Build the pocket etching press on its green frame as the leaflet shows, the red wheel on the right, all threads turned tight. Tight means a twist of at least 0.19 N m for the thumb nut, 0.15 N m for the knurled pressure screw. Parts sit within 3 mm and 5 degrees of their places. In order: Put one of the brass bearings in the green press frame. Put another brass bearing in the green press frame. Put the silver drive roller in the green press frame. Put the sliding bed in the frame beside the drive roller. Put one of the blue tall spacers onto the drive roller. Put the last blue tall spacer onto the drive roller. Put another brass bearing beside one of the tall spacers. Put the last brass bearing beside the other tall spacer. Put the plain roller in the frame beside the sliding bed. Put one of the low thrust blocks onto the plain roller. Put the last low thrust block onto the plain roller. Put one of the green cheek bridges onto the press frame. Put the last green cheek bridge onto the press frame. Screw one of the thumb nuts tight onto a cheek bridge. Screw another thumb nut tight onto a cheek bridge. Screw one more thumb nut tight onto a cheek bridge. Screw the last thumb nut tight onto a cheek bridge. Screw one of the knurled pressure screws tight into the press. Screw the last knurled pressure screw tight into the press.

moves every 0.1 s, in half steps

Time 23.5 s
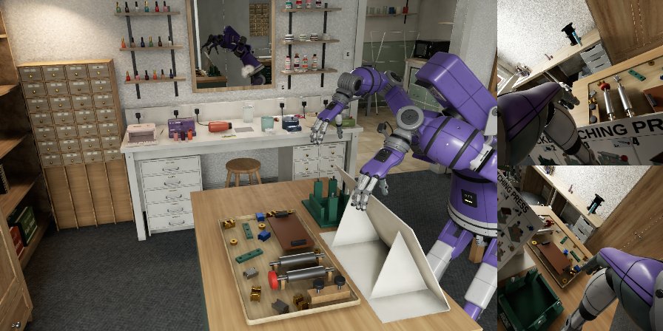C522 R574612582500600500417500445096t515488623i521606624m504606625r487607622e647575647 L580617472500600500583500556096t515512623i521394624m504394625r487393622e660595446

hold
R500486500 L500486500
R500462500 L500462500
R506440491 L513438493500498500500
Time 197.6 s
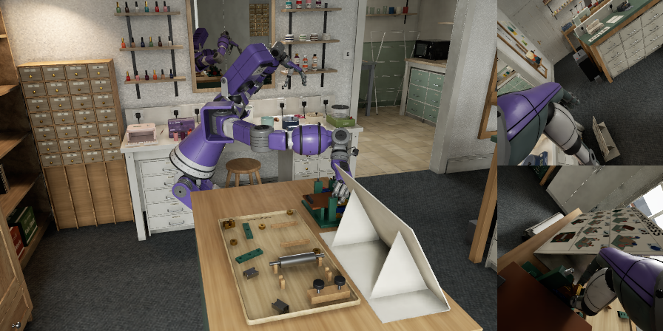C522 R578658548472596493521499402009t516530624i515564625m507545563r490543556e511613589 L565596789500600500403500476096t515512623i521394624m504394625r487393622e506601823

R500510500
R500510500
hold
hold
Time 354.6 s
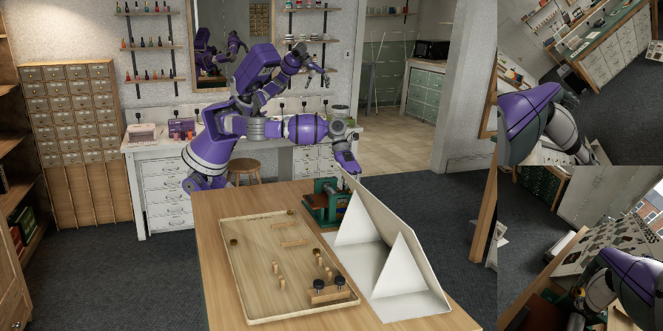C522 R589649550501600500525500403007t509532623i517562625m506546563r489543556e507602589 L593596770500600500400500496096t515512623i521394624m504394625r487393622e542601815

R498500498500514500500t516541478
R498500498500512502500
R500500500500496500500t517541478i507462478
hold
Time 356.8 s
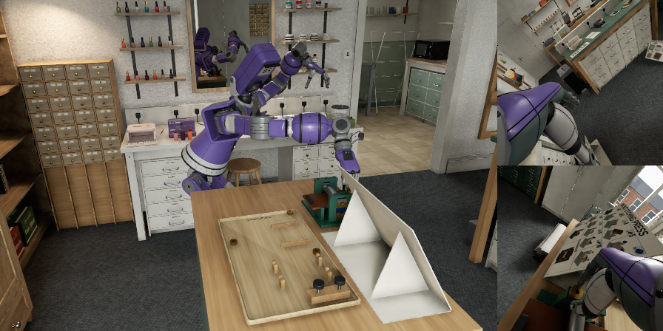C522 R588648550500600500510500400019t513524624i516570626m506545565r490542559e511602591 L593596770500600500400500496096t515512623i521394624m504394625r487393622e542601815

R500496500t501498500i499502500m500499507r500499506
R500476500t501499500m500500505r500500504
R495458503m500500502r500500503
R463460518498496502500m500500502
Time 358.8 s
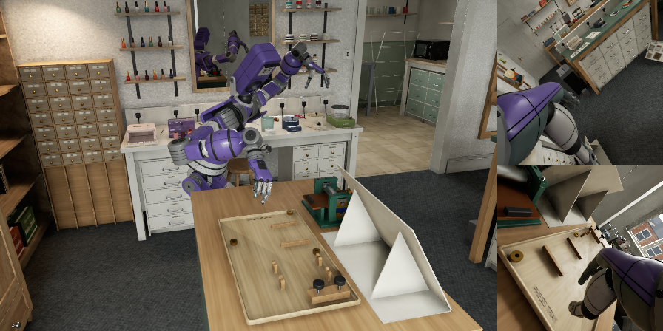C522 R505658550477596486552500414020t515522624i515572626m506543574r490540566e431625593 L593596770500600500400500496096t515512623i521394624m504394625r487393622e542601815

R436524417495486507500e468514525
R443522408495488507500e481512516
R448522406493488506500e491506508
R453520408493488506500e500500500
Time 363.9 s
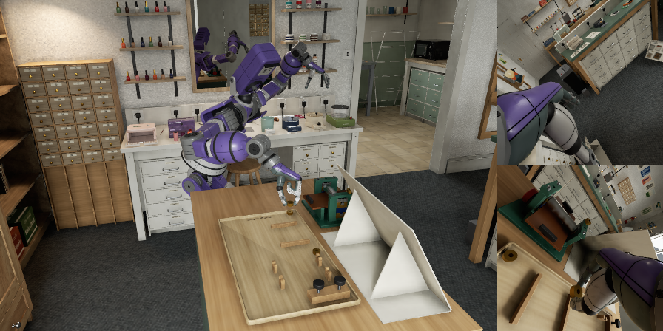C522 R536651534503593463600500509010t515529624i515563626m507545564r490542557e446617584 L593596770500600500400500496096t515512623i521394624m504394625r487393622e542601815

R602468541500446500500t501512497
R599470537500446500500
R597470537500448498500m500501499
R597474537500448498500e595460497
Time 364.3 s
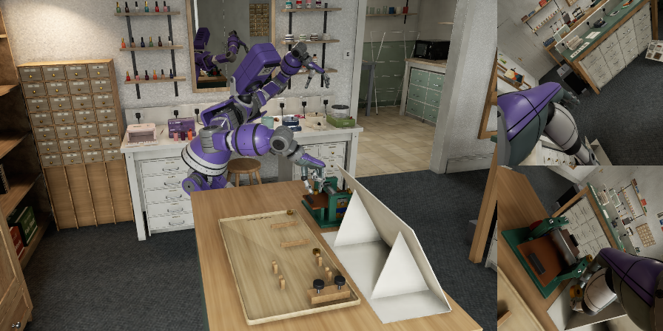C522 R559645543518593467588500547010t515529624i515563625m507545563r490543556e464609580 L593596770500600500400500496096t515512623i521394624m504394625r487393622e542601815

R595480536500450500500
R573494528500462500500
R542522518500478500500
R515528505500490498500
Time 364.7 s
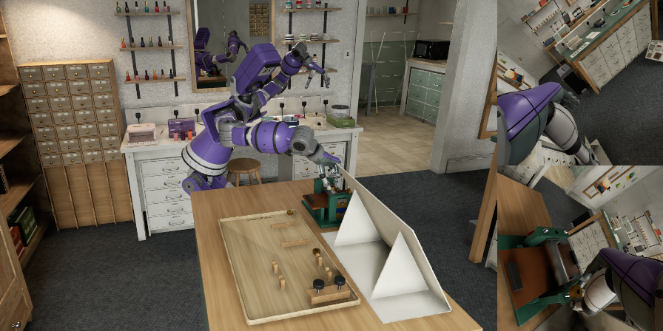C522 R572645548524593472575500566010t515529624i515563625m507546563r490543556e482605581 L593596770500600500400500496096t515512623i521394624m504394625r487393622e542601815

R502514500t501510497i501491497
Rt501507498i501494499
Rt501505499i501495499m500499502r500499501
Rm500499503r500499502
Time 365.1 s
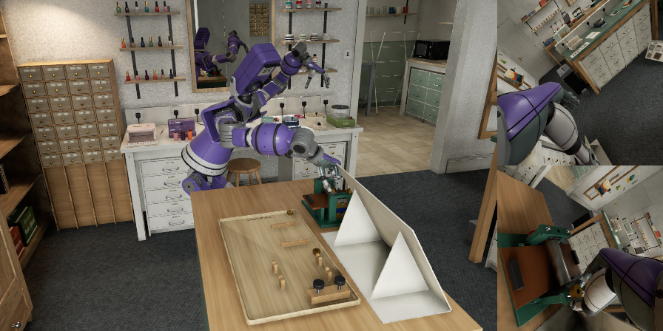C522 R572647548526593472574500567011t515529624i515564626m507545564r490543557e483605581 L593596770500600500400500496096t515512623i521394624m504394625r487393622e542601815

R500500498r500499502
R501500496500502502500m500500502
R503502495
R502506498
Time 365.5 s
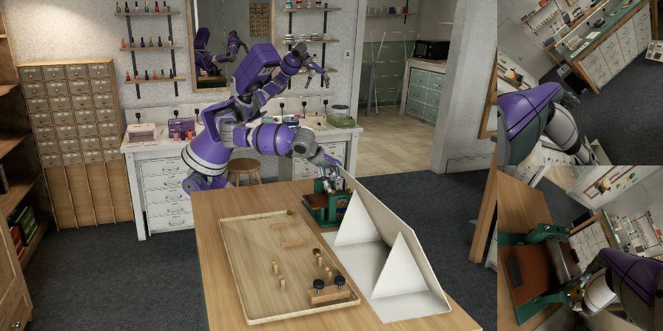C522 R573647547524593472574500567011t516529624i515564626m507544566r490542558e484605581 L593596770500600500400500496096t515512623i521394624m504394625r487393622e542601815

R500506498
R500506500
R500506500t500506498r500500501
Rt500505499
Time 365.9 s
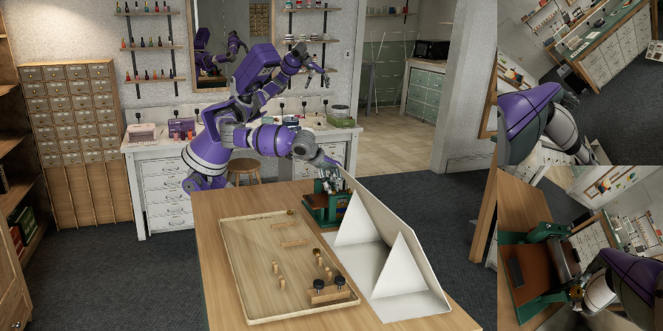C522 R573648547525593472574500567011t515529624i515564626m507545566r490542559e484606581 L593596770500600500400500496096t515512623i521394624m504394625r487393622e542601815

hold
hold
R500502500500524500500t501510497i501489497m499499501
R502502500500548500500t502517495i503483494m499500500
R502502502500556500500t503523492i504477491m500500498r500500498
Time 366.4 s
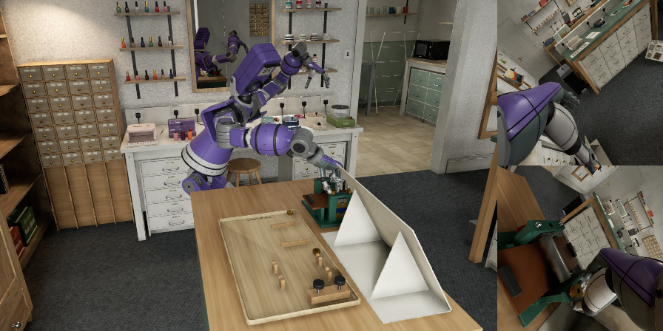C522 R573648547518593467588500548008t515530624i516563625m506544566r490542559e480606580 L593596770500600500400500496096t515512623i521394624m504394625r487393622e542601815

R502500502500550500500t504526490i505473489r500501498
R500496502500532500500t505530488i505470487m500501498r500501498
R500492502t506534485i507467484m500501498
Rt506537482i507464480r500500499
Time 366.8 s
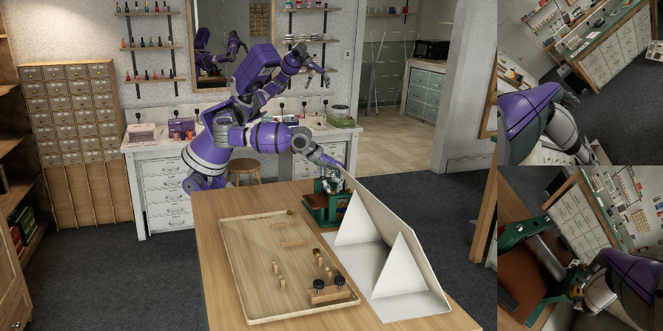C522 R573648546511593464595501530007t514531624i515562625m507545563r490543557e477605580 L593596770500600500400500496096t515512623i521394624m504394625r487393622e542601815

Rt507540479i509461477
R499492504
hold
Rt505530487i506469485
R499496506t502511497i502489497
R499498504t500499500i500501500
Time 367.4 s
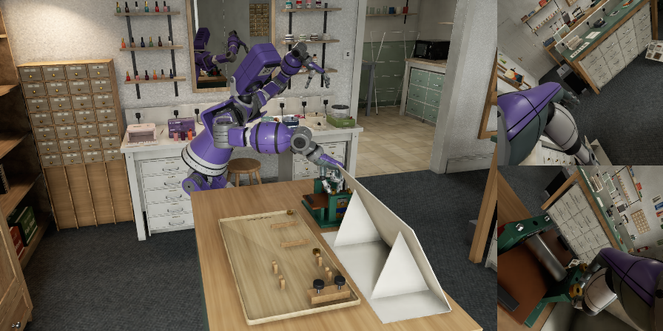C522 R573648546511593464595500530008t514531624i515563625m507545563r490543556e477605580 L593596770500600500400500496096t515512623i521394624m504394625r487393622e542601815

R501500504t500499500i500501500
R501502504t501499500i500501500
R497502515t501499500i500501500e492498500
R487502525t501496500i500504500m500500502r500499502e478496500
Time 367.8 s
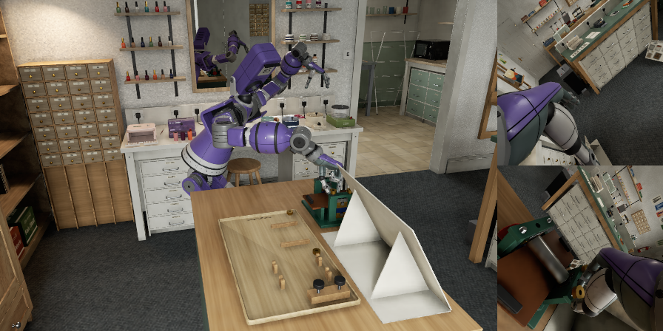C522 R572649549511593464595500531013t513528624i515566626m507545563r490543556e476605580 L593596770500600500400500496096t515512623i521394624m504394625r487393622e542601815

R471500520t502496500i500504500m500501504r500499505
R460500504t501497500i500502500m500500505r500498506
R486498482t501499500m500499504r500499505
R517500464m500500504r500499504
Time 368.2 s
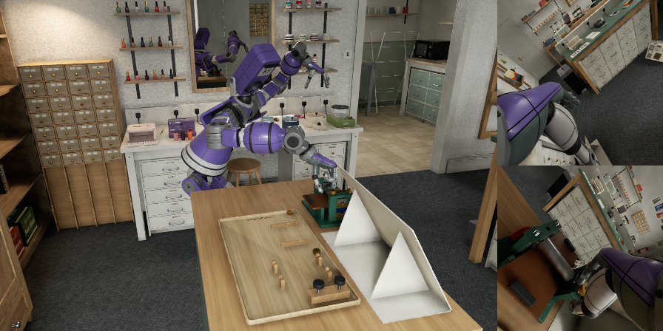C522 R568648549511593465595500531018t515525624i517571626m507545569r490541563e470606580 L593596770500600500400500496096t515512623i521394624m504394625r487393622e543601815

R522500449m500499505r500500503
R517504443i498494499
R536504474i499493498m500499503r500500501
R560500512i500498499
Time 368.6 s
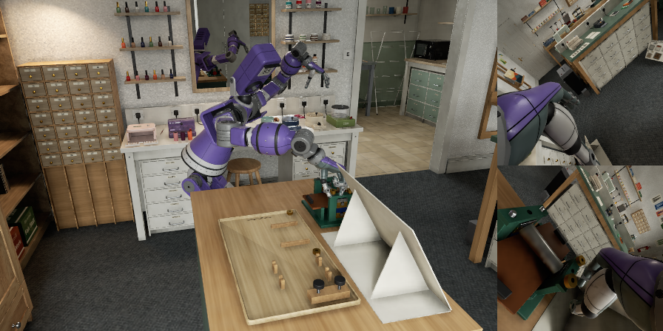C522 R573649541511593465595500531016t515525624i515568625m507544573r490541565e480604581 L593596770500600500400500496096t515512623i521394624m504394625r487393622e543601815

R535498534
R494500540
R476500544
R479498549i500501501
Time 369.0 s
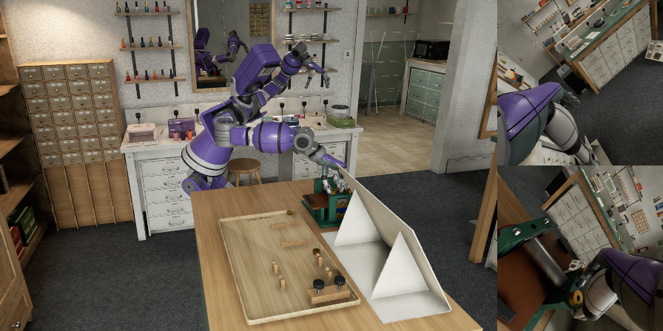C522 R575649548511593464595501530021t509520624i515568625m507544574r490540566e479604580 L593596770500600500400500496096t515512623i521394624m504394625r487393622e543601815

R462498526t508507500
R444498493t506508500
R467502468t501502500e480502500
R508500458t499500500e525488501
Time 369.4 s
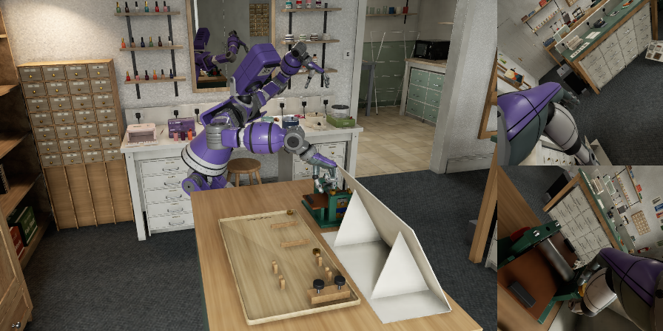C522 R567648550511593465595500531015t517526624i516570626m507544574r490540566e470606580 L593596770500600500400500496096t515512623i521394624m504394625r487393622e543601815

R522502447t498499500i499498499e541488502
R518506445e539492502
R536502474i499493499e548486507
R560498512i500498500
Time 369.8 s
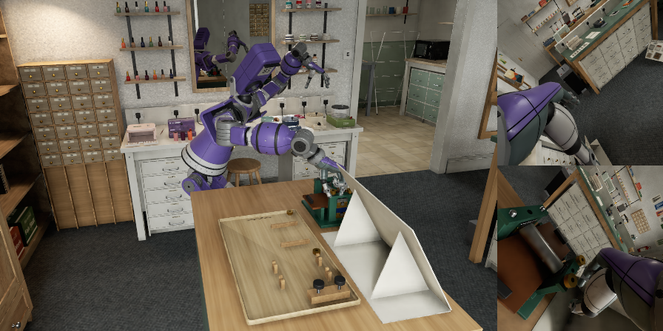C522 R575649541511593465595500531015t515526624i515568625m507544574r490540566e480603581 L593596770500600500400500496096t515512623i521394624m504394625r487393622e542601815

R535498534
R494500540i500501500
R476500544
R480498551
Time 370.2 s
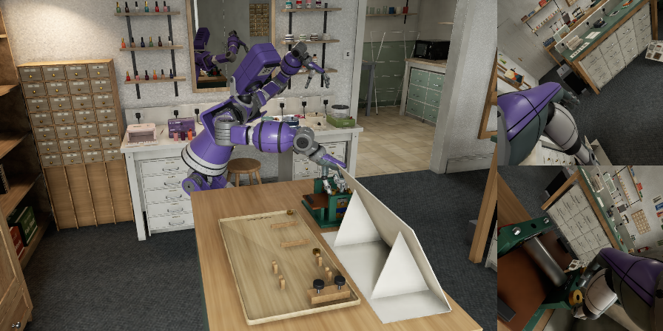C522 R574649549511593464595501530022t510519625i515568625m507544574r490540566e479603581 L593596770500600500400500496096t515512623i521394624m504394625r487393622e542601815

R463498530t508505500
R444498493t506508499
R467500466t501502500
R508500458t499500500
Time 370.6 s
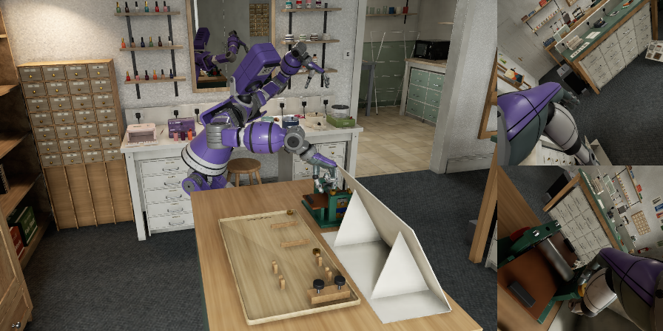C522 R568648549512593465595500531017t516526624i516572626m507544574r490540566e471606580 L593596770500600500400500496096t515512623i521394624m504394625r487393622e542601815

R520502449i499497500
R518506445i499493499
R538504474i500492499
R560498512t499500500i500498500
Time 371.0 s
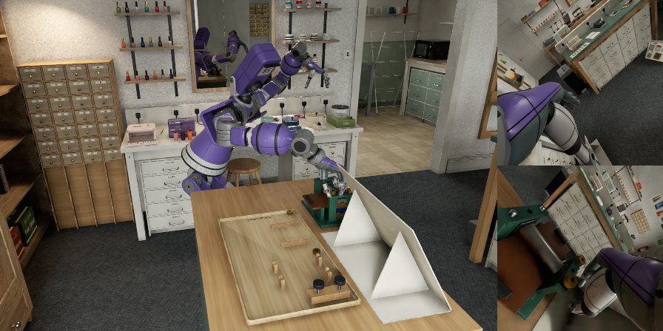C522 R575649541511593465595500531015t516526625i515567625m507544574r490540566e480604581 L593596770500600500400500496096t515512623i521394624m504394625r487393622e542601815

R535498534
R494500540i500501500
R477500546t501500500
R479498549t506501500
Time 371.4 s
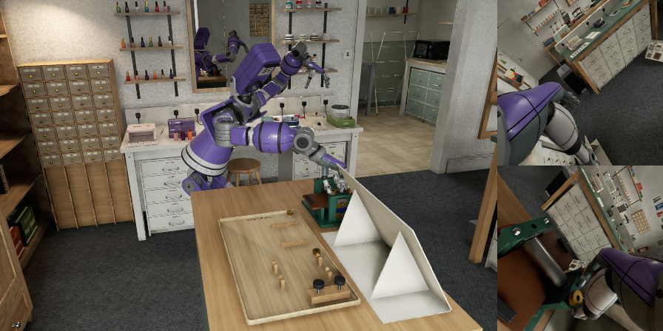C522 R574649549511593464595501530022t510519625i515568625m507544574r490540566e479604580 L593596770500600500400500496096t515512623i521394624m504394625r487393622e542601815

R462496526t508506500
R444498493t506508499
R467502468t501502500
R508502460t499500500
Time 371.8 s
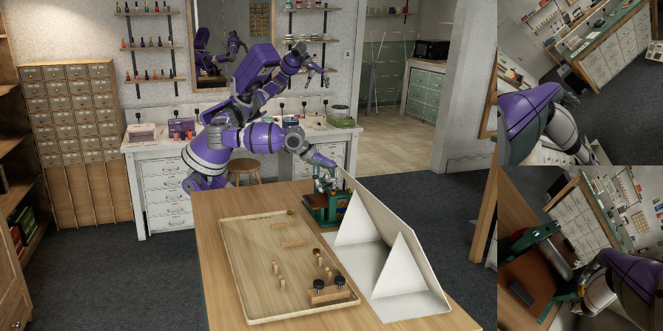C522 R568648550511593465595500531016t517526624i516570626m507544574r490540566e471606580 L593596770500600500400500496096t515512623i521394624m504394625r487393622e542601815

R520502449
R518504445i499493499
R538504474i499492499
R561500510i500498500e561486508
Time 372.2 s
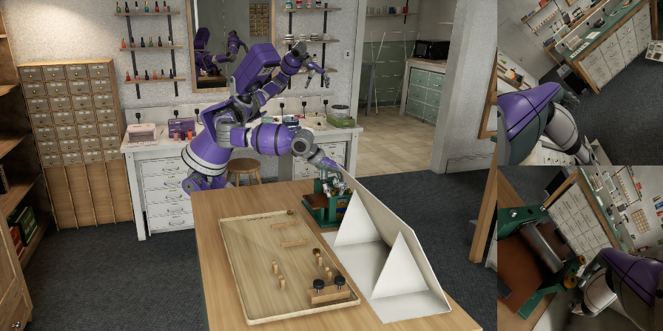C522 R575649541511593465595500531015t515526625i515567625m507544574r490540566e480605580 L593596770500600500400500496096t515512623i521394624m504394625r487393622e542601815

R535498534e519486504
R492500540i500501500
R477500546
R486498550t506501500
